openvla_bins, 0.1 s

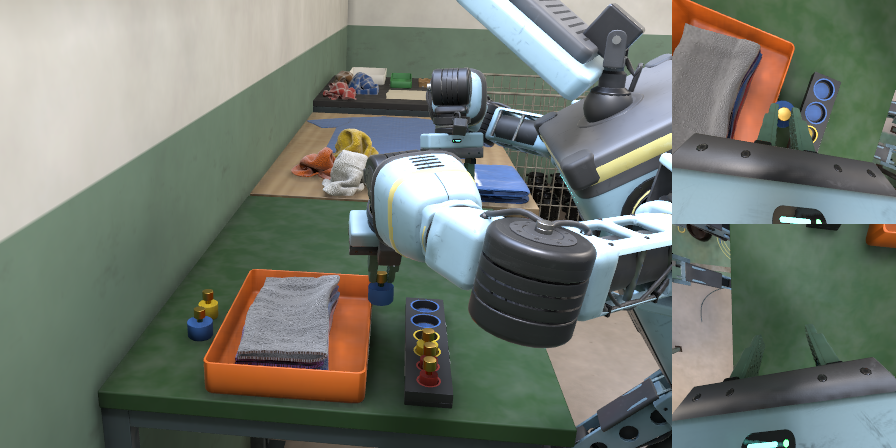R 224 -54 1301, 2 99 13, -97 5 -23, 58. L 70 76 1036, -4 65 76, 100 1 5, 17. Base. Camera 530, 2 -94 -33

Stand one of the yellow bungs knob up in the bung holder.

130 124 136 131 129 129 134 140 132 132 128 135 131 0 128 128 128
